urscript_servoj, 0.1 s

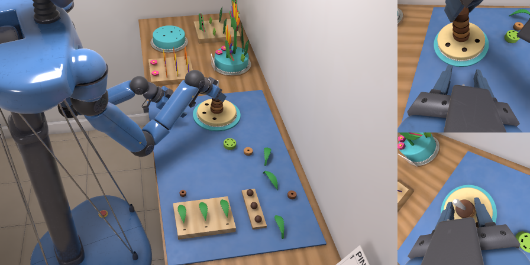R joints -22 23 100 3 -81 -3, 642 20 940, 60 29 -74, 43 -90 -1, 49. L joints -23 -10 127 -5 -65 -3, 495 55 889, 74 -24 -63, -39 -91 -12, 54. Torso joints 620. Base. Camera -82 -1389 2193, 30 67 -68, 91 -41 0
servoj([-0.3790, 0.3977, 1.7526, 0.0516, -1.4204, -0.0542]) # right
rq_move(122) # right
servoj([-0.4092, -0.1818, 2.2150, -0.0876, -1.1427, -0.0573]) # left
rq_move(110) # left
set_torso([0.620])
set_base([0.000, 0.000, 0.0000])

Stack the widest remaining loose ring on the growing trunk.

servoj([-0.3787, 0.3946, 1.7775, 0.0518, -1.4417, -0.0533]) # right
rq_move(106) # right
servoj([-0.4167, -0.1759, 2.2087, -0.0940, -1.1432, -0.0499]) # left
rq_move(120) # left
set_base([0.000, 0.000, 0.0001])
